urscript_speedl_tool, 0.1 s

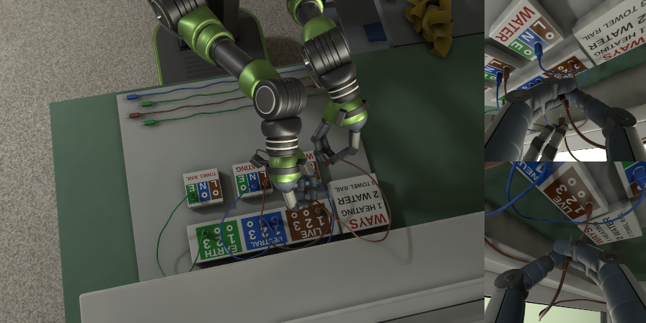R 167 812 157, 46 79 -41, 42 21 88, 0, tips 0 -7 143, 12 -4 141, -12 11 146. L 231 839 260, -11 78 -61, 87 -22 -44, 0, tips 0 8 144, 12 3 142, -12 -11 146. Base. Camera 992, 4 96 28, 100 -4 0

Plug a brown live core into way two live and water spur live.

speedl(in_tool([0.073, 0.035, 0.115, -0.02, -0.02, 0.00]), a=5) # right
rq_move(255) # right
set_thumb([0.000, 0.000, 0.000]) # right
set_index([0.000, 0.000, 0.000]) # right
set_middle([0.000, -0.010, -0.010]) # right
speedl(in_tool([0.055, -0.022, 0.077, 0.00, 0.00, 0.00]), a=5) # left
rq_move(255) # left
set_thumb([0.000, 0.000, 0.000]) # left
set_index([0.000, 0.000, 0.000]) # left
set_middle([0.000, 0.000, 0.000]) # left
set_base([0.000, 0.000, 0.00])
